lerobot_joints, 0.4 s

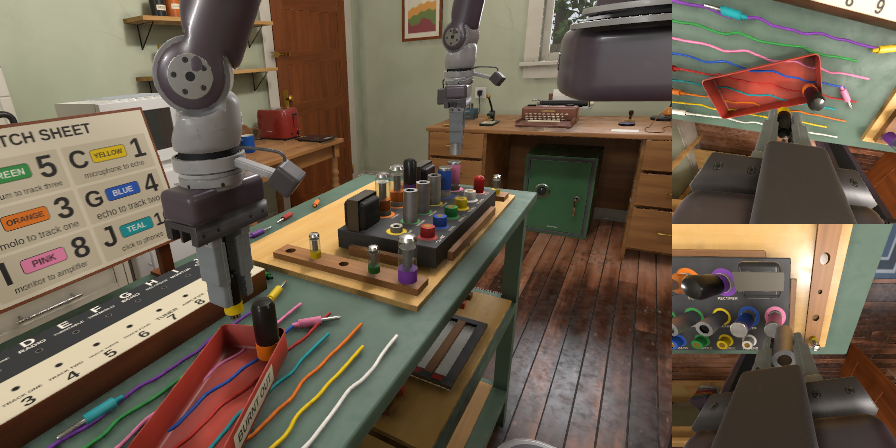R joints 9 35 32 100 1 14 -21, 405 -241 183, 0 0 -100, 20 -98 0, 28. L joints 44 57 17 78 1 27 -44, 390 504 145, 1 0 -100, 0 -100 0, 20. Torso joints 915. Base. Camera 48 767 372, 55 -75 -36, -82 -57 -6
{"right_j1.pos": 8.9, "right_j2.pos": 34.5, "right_j3.pos": 31.5, "right_j4.pos": 100.2, "right_j5.pos": 0.5, "right_j6.pos": 13.7, "right_j7.pos": -20.8, "right_grip.pos": 30, "left_j1.pos": 43.9, "left_j2.pos": 57.4, "left_j3.pos": 16.9, "left_j4.pos": 78.0, "left_j5.pos": 0.6, "left_j6.pos": 27.0, "left_j7.pos": -44.3, "left_grip.pos": 21, "t1.pos": 914.7, "forward.pos": 0.0, "left.pos": 0.0, "turn_left.pos": 0.0}

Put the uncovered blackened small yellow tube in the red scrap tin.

{"right_j1.pos": 8.9, "right_j2.pos": 34.5, "right_j3.pos": 31.5, "right_j4.pos": 100.2, "right_j5.pos": 0.5, "right_j6.pos": 13.7, "right_j7.pos": -20.8, "right_grip.pos": 19, "left_j1.pos": 43.7, "left_j2.pos": 58.2, "left_j3.pos": 17.1, "left_j4.pos": 77.6, "left_j5.pos": 0.7, "left_j6.pos": 26.6, "left_j7.pos": -44.1, "left_grip.pos": 0, "t1.pos": 914.7, "forward.pos": 0.0, "left.pos": 0.0, "turn_left.pos": 0.0}
